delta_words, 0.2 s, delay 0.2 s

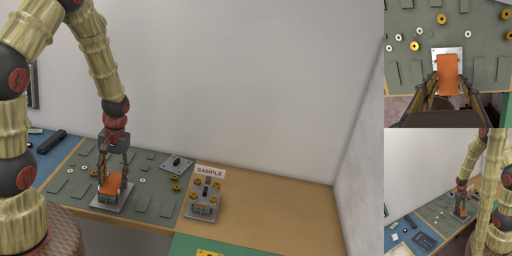R -166 811 1113, 0 100 0, 98 0 -18, 56. Base. Camera 883, 6 47 88, 99 -12 0

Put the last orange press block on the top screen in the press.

R right 1 down 11 tipaway 0 open 10 B500500500
